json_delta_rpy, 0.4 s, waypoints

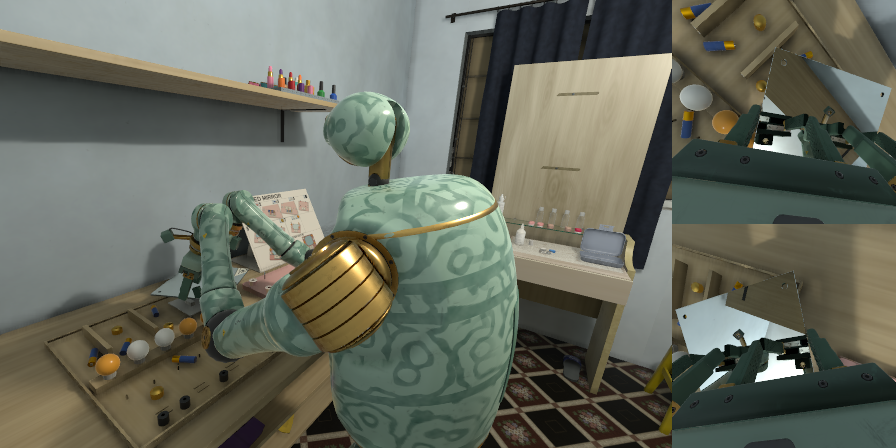R 635 -155 113, 32 22 -92, 30 -95 -12, 63. L 592 -22 113, 40 1 -92, 32 -94 13, 64. Base. Camera -4 554 500, 32 -91 -26, -94 -34 5

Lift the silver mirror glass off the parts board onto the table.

{"right": {"position": {"x": -2.1, "y": 8.8, "z": 0.8}, "rotation": {"roll": 1.6, "pitch": 0.4, "yaw": 0.6}, "grip": 0.55}, "left": {"position": {"x": -0.6, "y": -6.4, "z": 1.9}, "rotation": {"roll": -1.8, "pitch": -0.2, "yaw": -0.4}, "grip": 0.57}, "base": {"forward": -0.5, "left": -1.5, "turn_left": -0.3}}
